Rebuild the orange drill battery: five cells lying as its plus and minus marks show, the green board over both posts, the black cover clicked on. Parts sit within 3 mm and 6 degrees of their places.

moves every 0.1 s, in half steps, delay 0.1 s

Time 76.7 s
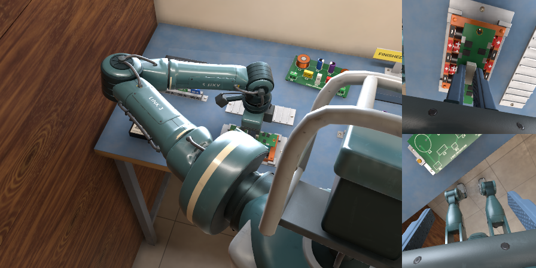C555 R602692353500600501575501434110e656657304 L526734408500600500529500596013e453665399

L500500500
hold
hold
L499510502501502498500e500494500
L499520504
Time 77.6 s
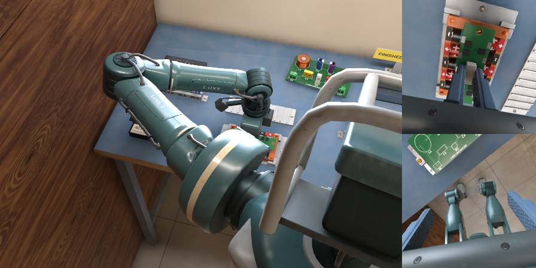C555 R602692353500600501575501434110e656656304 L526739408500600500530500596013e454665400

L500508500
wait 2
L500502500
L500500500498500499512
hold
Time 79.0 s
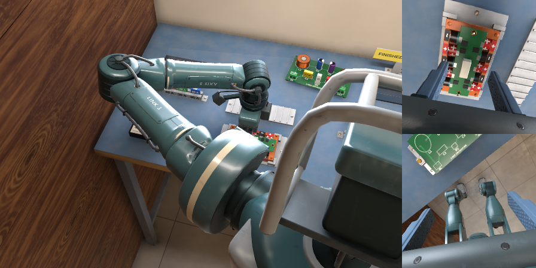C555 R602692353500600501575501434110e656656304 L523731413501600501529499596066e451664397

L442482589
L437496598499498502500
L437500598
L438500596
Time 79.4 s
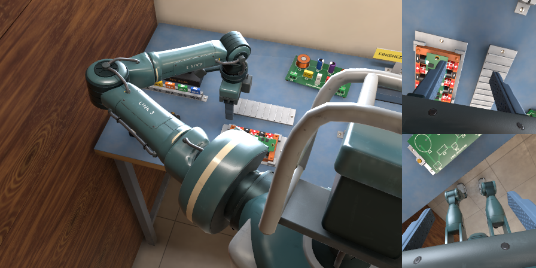C555 R602692353500600501575501434110e656656303 L511728432500600500528500596066e447663394

L437500598
L434502599
L437502598
L439500599502498501500
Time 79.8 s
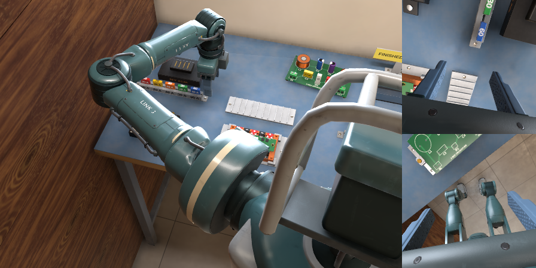C555 R602692353500600501575501434110e656656303 L497728454501600499528500596066e450664396

L440500597
Re498500499 L442504589e543494533
Re501500498 L452508576e545492532
L467510554
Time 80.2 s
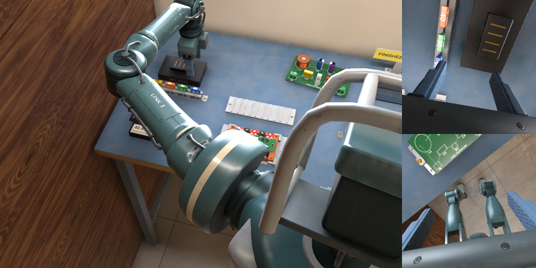C555 R602692353500600501575501434110e656656303 L484729472501600499527500596066e458663403

L482516531
L492512514
hold
hold
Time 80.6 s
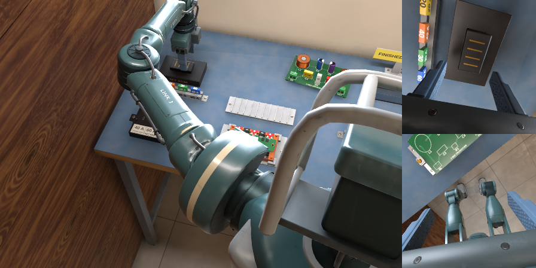C555 R602692353500600501575501434110e656656303 L482731476501600500527500596066e461663405

L487512506499500502492
L476526512
L477536510500502500500
L486538508502502501494
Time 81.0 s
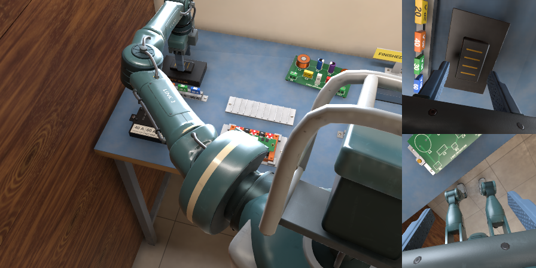C555 R602692353500600501575501434110e656656303 L478736478500600500528500596058e463665406

L492532503
L497522501500502500497
L500512500
L500506500500500500478
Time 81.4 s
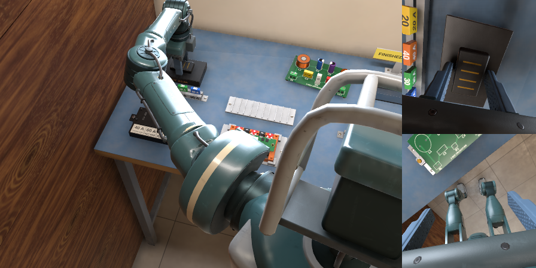C555 R602692353500600501575501434110e656656303 L477741478500600500529500596049e465667407

hold
hold
hold
L500498500
L500486500
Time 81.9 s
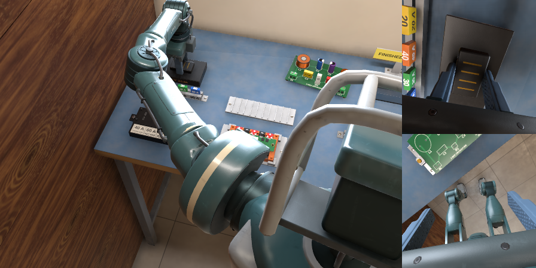C555 R602692353500600501575501434110e656656303 L477741478500600500529500596039e465667407

L503466499
L504440495
L512424485
L537430460
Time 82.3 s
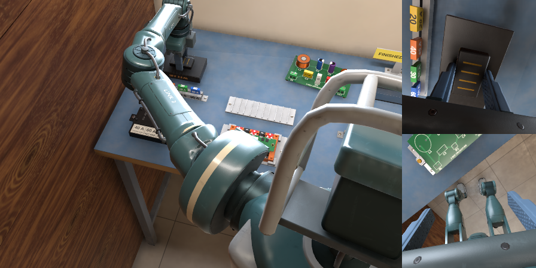C555 R602692353500600501575501434110e656656303 L478732478500600500529500596039e461663405

L562452432
L580474415
L584490408
L584500408
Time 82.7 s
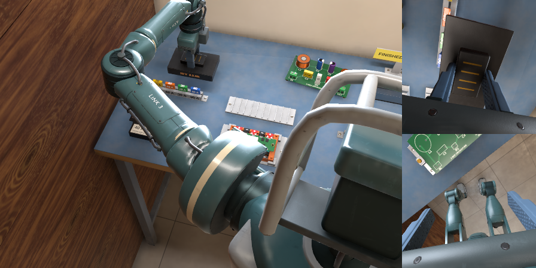C555 R602692353500600501575501434110e656656303 L491723463499600501529500596039e452663398

L585502406
L585502406
L588502405
L588502405
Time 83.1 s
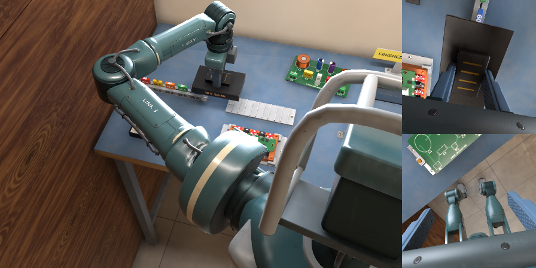C555 R602692353500600501575501434110e656656303 L509723443499600501529499596039e451663397

Re498500499 L585504406e523492519
L574508417e528490521
L562514432e528492521
L541522456
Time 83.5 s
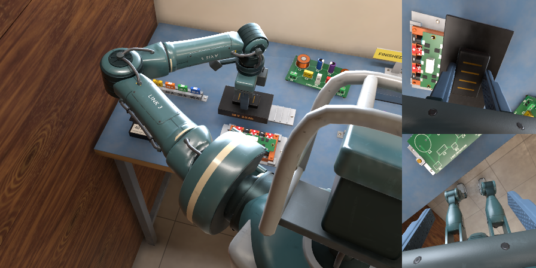C555 R602692353500600501575501434110e656656303 L526724425499600501528500596039e457662402

L521524478
L508518490499500497500
hold
hold
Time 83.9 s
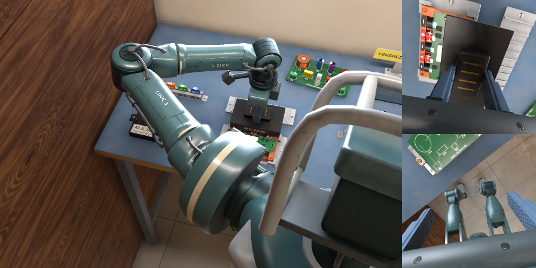C555 R602692353500600501575501434110e656656303 L530728420500600500528500596039e458662403

hold
hold
L494500483
L488502465
L483502455
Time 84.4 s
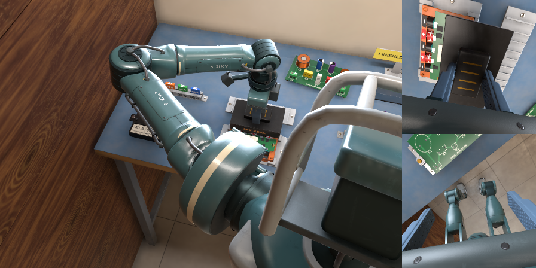C555 R602692353500600501575501434110e656656303 L530728418500600500528500596039e456662402

L483506455
L488516465
L490528475
L495530485
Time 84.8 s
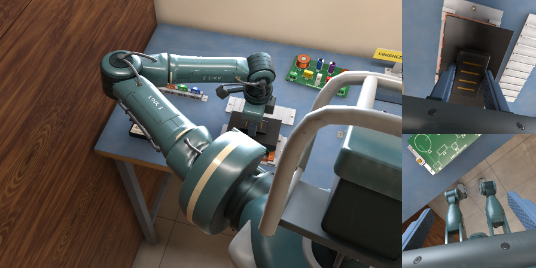C555 R602692353500600501575501434110e656656303 L527731410500600500528500596039e453664399

L498526495
L500518500
L500512500
L500508500
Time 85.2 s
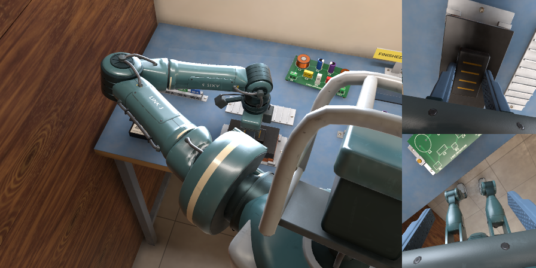C555 R602692353500600501575501434110e656656303 L526736409500600500529500596039e453664399

hold
hold
L500512500
L500520500
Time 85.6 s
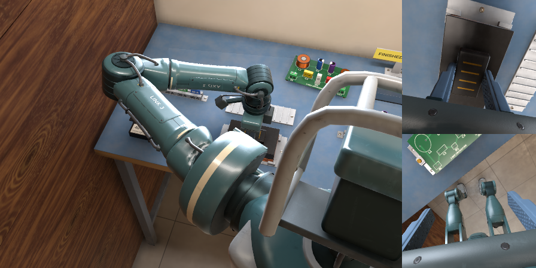C555 R602692353500600501575501434110e656656303 L526736409499600500528500596039e454664400

L500526500
L500532500498500499500
hold
hold
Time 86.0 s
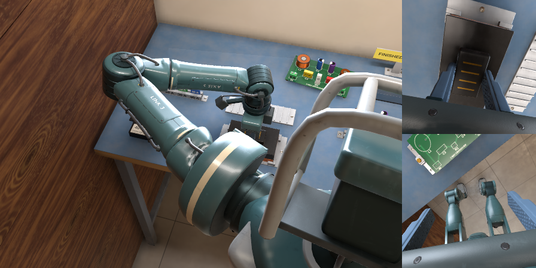C555 R602692352500600501575501434110e656656303 L526736408499600500528500596039e454664400

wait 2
L499522502
L499512502
L499504502
L500500500498502499512
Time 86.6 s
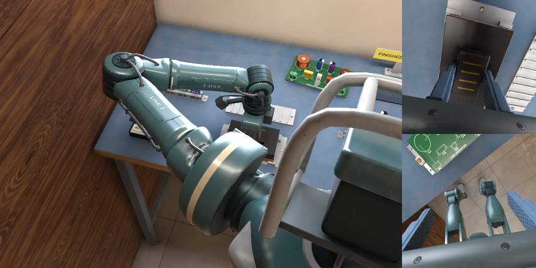C555 R602692353500600501575501434110e656656303 L526736408499600500528500596039e454665400

L502498501
hold
hold
L500498500501500498529
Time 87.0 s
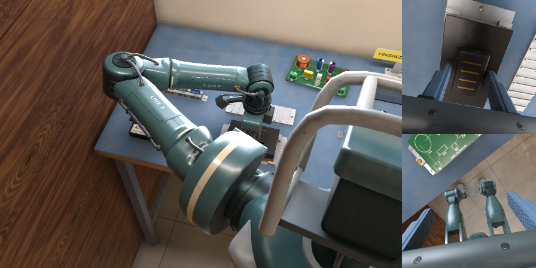C555 R602692353500600501575501434110e656656303 L526736409499600499529501596051e454664400

L499484502
L500468500
L500454500
L501444498
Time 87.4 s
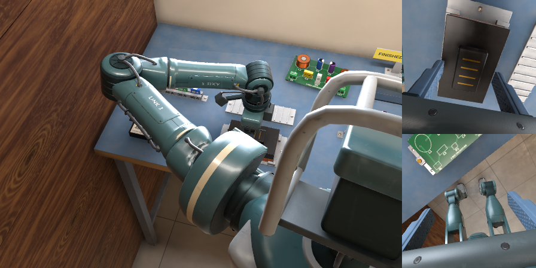C555 R602692353500600501575501434110e656656303 L526731409500600500529500596080e453664399

L500440496
L499440491
L502442484
L502446477
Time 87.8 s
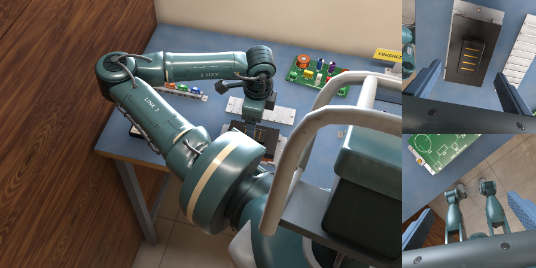C555 R602692353500600501575501434110e656656303 L526718407500600500529500596080e452662398

L503456475
L502468479
L502484488
L501496496
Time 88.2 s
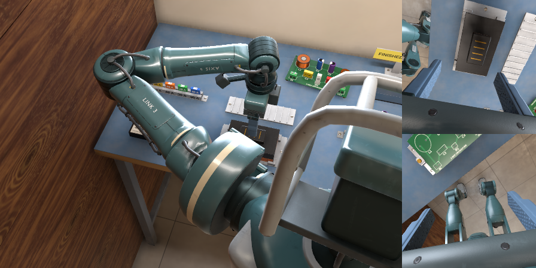C555 R602692353500600501575501434110e656656303 L527710403500600500529500596080e452661398

hold
hold
hold
hold
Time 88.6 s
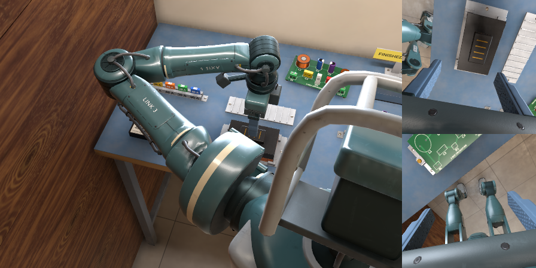C555 R602692353500600501575501434110e656656303 L527709402500600500529500596080e452661398

hold
hold
hold
hold
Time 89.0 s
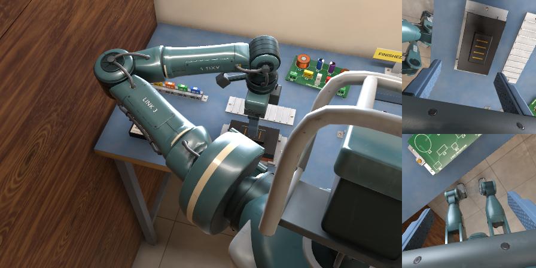C555 R602692353500600501575501434110e656656303 L527709402500600500529500596080e452661398

done
